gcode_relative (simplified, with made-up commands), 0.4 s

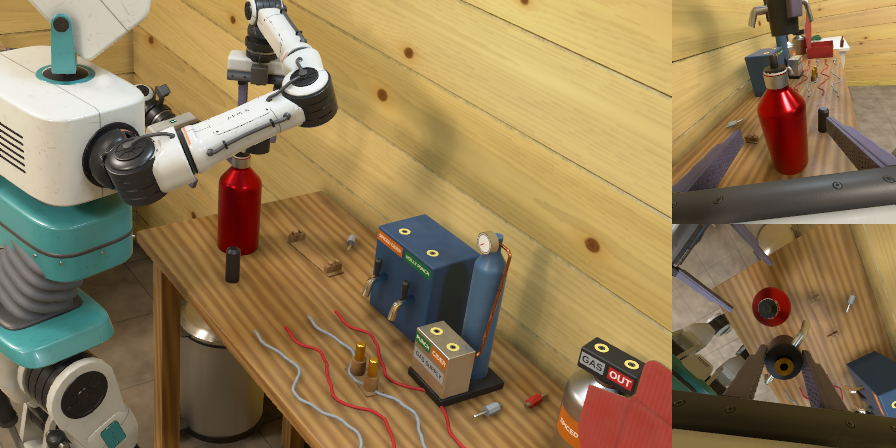R 446 -98 306, -1 0 -100, 65 -76 0, 52. L 457 47 158, 8 -94 -34, -100 -9 0, 128. Base. Camera -798 -1426 1131, 65 58 -49, 69 -72 9

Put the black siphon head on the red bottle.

T1 G91 G1 X16.5 Y58.1 Z1.8 A-0.2 B0.0 C13.8 S36.6
